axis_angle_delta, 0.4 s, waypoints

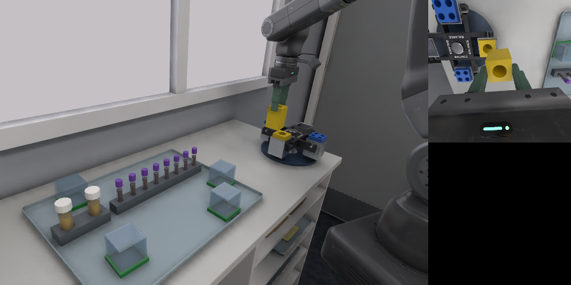R 540 10 1023, -1 0 -100, -47 88 0, 45. Base. Camera -130 561 1264, 81 -41 -42, -41 -91 8

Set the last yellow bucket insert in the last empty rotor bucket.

position: 4.8 -13.9 -1.0; rotation: -0.07 -0.06 -1.00 3.4; gripper: 3.5
base: 0.0 0.0 0.0
